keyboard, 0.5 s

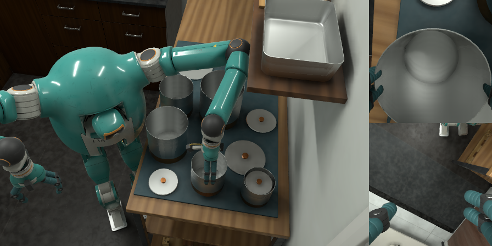R -438 937 452, 0 100 0, 91 0 41, 82, tips 0 -50 146, 12 49 147, -12 49 147. L 90 1051 619, 1 100 0, 1 0 100, 124, tips 0 74 145, 12 -67 147, -12 -67 147. Base. Camera 2051, 0 79 61, 100 0 0

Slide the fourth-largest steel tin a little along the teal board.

L> a5 r1 w14 x15
